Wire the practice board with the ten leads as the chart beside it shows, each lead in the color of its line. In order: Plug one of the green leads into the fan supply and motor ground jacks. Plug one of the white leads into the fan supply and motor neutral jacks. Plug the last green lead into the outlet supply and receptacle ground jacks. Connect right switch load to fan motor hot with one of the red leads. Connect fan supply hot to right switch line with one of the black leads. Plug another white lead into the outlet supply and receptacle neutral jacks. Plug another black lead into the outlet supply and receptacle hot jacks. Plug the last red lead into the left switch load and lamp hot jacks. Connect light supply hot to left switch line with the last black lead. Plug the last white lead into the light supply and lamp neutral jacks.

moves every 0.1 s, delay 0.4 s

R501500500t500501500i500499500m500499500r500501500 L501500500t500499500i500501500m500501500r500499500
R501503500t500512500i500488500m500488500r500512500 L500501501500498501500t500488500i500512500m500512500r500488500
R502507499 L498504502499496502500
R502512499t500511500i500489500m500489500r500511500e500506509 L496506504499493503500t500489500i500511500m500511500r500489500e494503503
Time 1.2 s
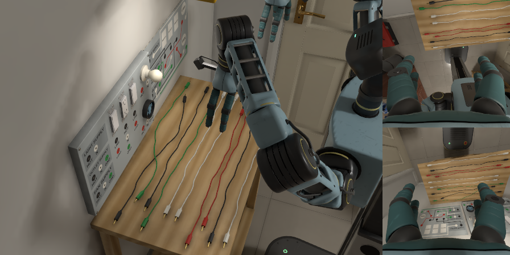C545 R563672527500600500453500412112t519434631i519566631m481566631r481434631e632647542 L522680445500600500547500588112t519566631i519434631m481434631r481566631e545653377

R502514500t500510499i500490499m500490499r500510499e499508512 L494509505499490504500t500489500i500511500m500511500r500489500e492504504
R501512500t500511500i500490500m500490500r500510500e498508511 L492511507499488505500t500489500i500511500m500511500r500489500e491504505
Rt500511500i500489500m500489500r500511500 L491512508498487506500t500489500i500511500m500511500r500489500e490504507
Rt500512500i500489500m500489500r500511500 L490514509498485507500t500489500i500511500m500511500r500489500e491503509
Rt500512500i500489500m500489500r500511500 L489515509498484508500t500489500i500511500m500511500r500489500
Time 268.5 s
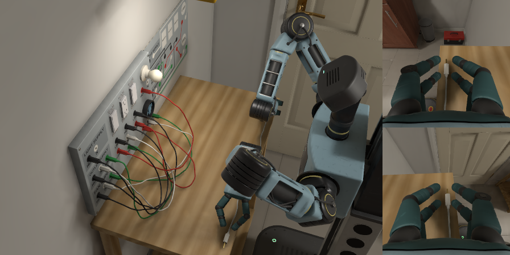C545 R578777556532556577592500462020t519482631i519518631m481518631r481482631e591696562 L529777421471556422406500534020t519518631i519482631m481482631r481518631e533696407

hold
hold
L501500499
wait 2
R501502498504500499500 L501502499496499502500
R501505496508500497500t500501500i500499500m500499500r500501500 L500505499492498503500t500496500i500503500m500503500r500497500
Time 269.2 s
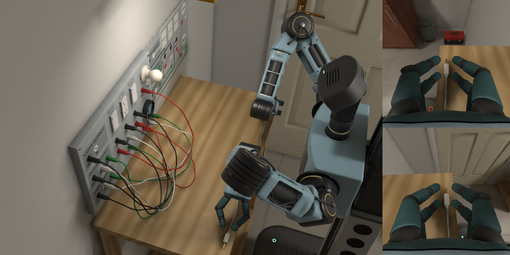C545 R579777556532556577592500462020t519482631i519518631m481518631r481482631e592696562 L529777421471556422406500534020t519518631i519482631m481482631r481518631e533697407

R500509495511500496500t500504499i500494498m500494498r500506498 L500508499489497504500t500498500i500505499m500505499r500495499
R500511495511501495500t500503500i500497500m500497500r500503500 L500510499489497504500t500497500i500503500m500503500r500497500
R500513496509500496500t500503499i500495499m500495499r500505499 L500512499490497503500i500504499m500505499r500495499
R501514496507500497500t500499500i500501500m500501500r500499500 L501513499493498503500t500501500i500499500m500499500r500501500
R502513497t500501500i500501500m500500501r500500501 L501512499495499502500t500497499i500504499m500505499r500495499
R501511498t500504501i500496501m500497501r500503501 L501511499498499501500t500496501i500503501m500504501r500496501
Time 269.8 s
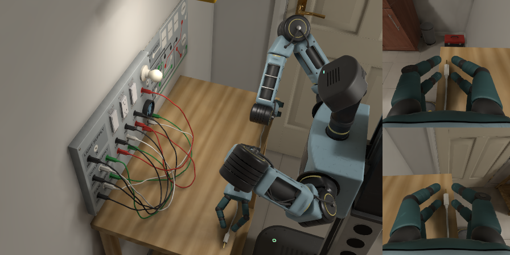C545 R579779555534547581592500462014t519484631i519515631m481515630r481485630e584698557 L529779421472547416405500532014t519516631i519486630m481485631r481515631e531699415

R501508499501500500500i500496501 L501509499m500504501
R501506500t500505500i500496500m500495500r500505500 L501506500t500497501i500503501m500503501r500497501
R501504500t500506500i500494500m500494500r500506500 L501504500t500494500i500504500m500499500r500495500
R501504500t500506500i500494500 Lt500494500i500505500m500500499r500499500
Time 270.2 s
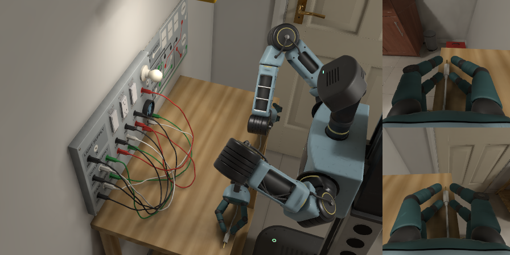C545 R579783554535541584592500462012t519486631i519514631m481514631r481486631e577701553 L529783420472540413405500530010t519514630i519488630m481488630r481512630e528702421

Rt500505500m500494499r500507499 Lt500494499i500505500
Rt500502500i500498500 Lt500499499i500501499m500503499r500496498
Rt500504498i500495497m500492497r500509496 Lt500497497i500505497m500508497r500491496
R500503501t500503498 Lt500498498i500504497m500506498r500493497
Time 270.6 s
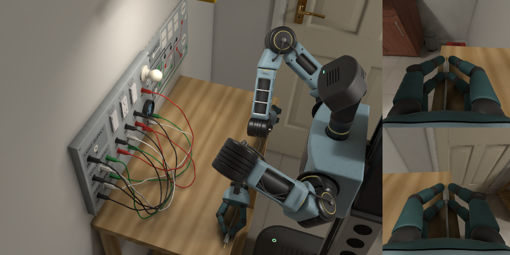C545 R579783554535540585592500461000t519493631i519508631m481511632r481488632e576702552 L529784420472541413405500530000t519508631i519492631m481489631r481510632e528703422

R500501501t500505498i500493497m500491496r500510496 L501498500t500496499i500505498m500507498r500491497
R500497501m500491497 L501495500t500497499
R500492501t500505498i500492497m500490496r500509497 L501490501
R500487500r500508497 L501486501i500505498
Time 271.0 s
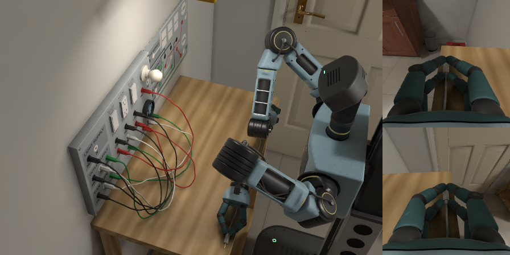C545 R579783554535540585592500461000t519494631i519507631m481511632r481490632e576702552 L529784420472540413405499530000t519506630i519493630m481491631r481510631e528703422

R501483498 L502483502t500497499
R501482496 L503483502
L502487502m500507497
R500492498 L501492501
